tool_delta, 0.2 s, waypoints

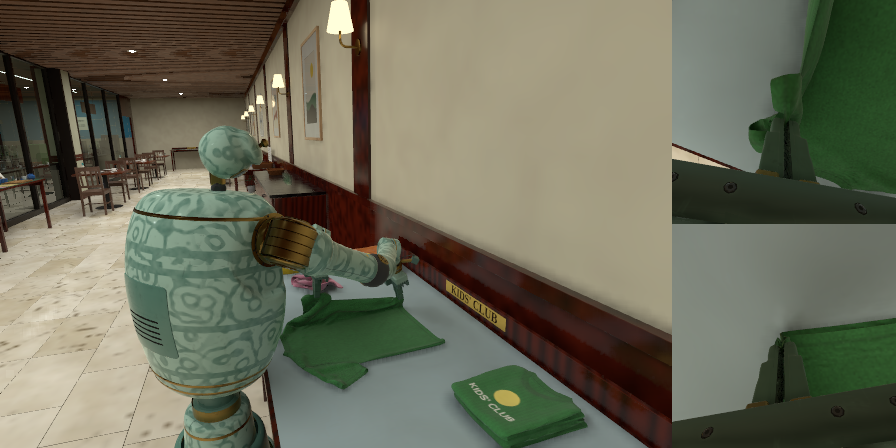R 219 599 1356, 23 94 26, 37 17 -91, 4. L -82 538 1251, -6 98 17, 33 18 -93, 3. Base. Camera 659, -1 23 97, 100 3 0

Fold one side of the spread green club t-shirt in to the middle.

R502508497500500500502 L503522496500500500502
